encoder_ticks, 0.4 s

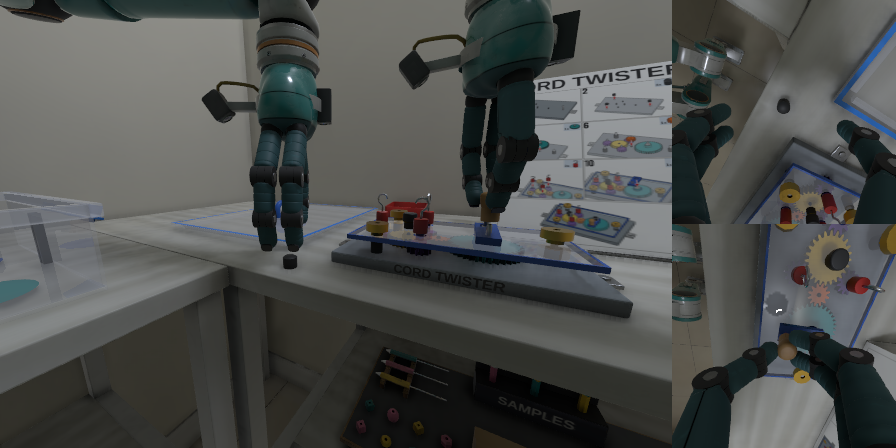R joints 145 42 -92 105 108 -80 79, 442 20 88, 10 -6 -99, 97 21 8, 9, tips 0 -13 145, 12 13 147, -12 13 147. L joints 129 88 -86 137 -75 82 103, 376 208 53, -1 0 -100, 89 46 -1, 99, tips 0 60 145, 12 -57 146, -12 -57 147. Torso joints 310. Base. Head 28 12. Camera 169 44 105, 86 46 -21, 47 -88 0
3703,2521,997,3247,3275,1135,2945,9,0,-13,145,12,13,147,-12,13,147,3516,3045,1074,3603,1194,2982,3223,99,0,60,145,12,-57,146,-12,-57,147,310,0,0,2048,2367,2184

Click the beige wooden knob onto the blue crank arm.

3689,2518,990,3251,3260,1146,2951,0,0,-4,142,12,5,144,-12,6,145,3496,3047,1067,3617,1169,2966,3233,72,0,49,146,12,-38,147,-12,-38,147,310,0,0,2048,2366,2184
